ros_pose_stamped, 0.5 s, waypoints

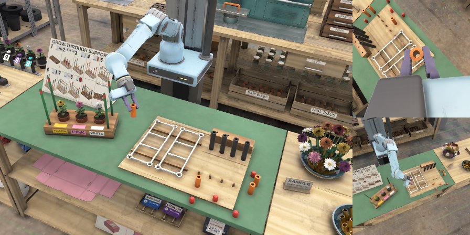R 808 167 294, 41 67 -62, 85 -52 -1, 21. Base. Camera 1697 683 1064, -73 -28 -63, -40 92 5
pose: {position: {x: 0.8075, y: 0.1673, z: 0.2939}, orientation: {x: -0.786, y: -0.438, z: -0.378, w: 0.216}}
gripper: {position: 0.0210}
base: {forward: 0.0000, left: 0.0000, turn_left: 0.000}

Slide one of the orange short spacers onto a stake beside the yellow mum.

pose: {position: {x: 0.8249, y: 0.1172, z: 0.3183}, orientation: {x: -0.779, y: -0.452, z: -0.374, w: 0.223}}
gripper: {position: 0.0003}
base: {forward: 0.0000, left: 0.0001, turn_left: 0.000}
